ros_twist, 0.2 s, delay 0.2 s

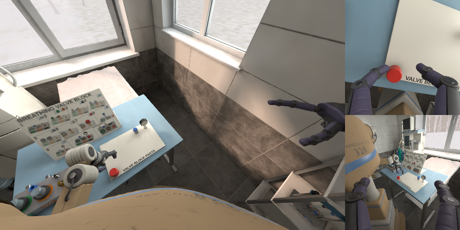R 301 -306 469, -1 98 -19, 99 -2 -12, 126, tips 0 -74 146, 0 74 147. L 249 357 86, 17 8 -98, 83 -55 10, 54, tips 0 36 146, 0 -35 147. Base. Camera 88 2 729, 62 4 -78, 7 -100 0

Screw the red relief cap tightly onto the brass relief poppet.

right_twist: {linear: {x: 0.000, y: 0.002, z: 0.000}, angular: {x: 0.00, y: 0.00, z: 0.00}}
right_gripper: {position: 0.126}
right_thumb: {thumb_x: 0.000, thumb_y: 0.000, thumb_z: 0.000}
right_index: {index_x: 0.000, index_y: 0.000, index_z: 0.000}
left_twist: {linear: {x: -0.033, y: -0.015, z: -0.033}, angular: {x: -0.07, y: 0.16, z: -0.17}}
left_gripper: {position: 0.054}
left_thumb: {thumb_x: 0.000, thumb_y: 0.000, thumb_z: 0.000}
left_index: {index_x: 0.000, index_y: 0.000, index_z: 0.000}
cmd_vel: {linear: {x: 0.000, y: 0.000}, angular: {z: 0.00}}
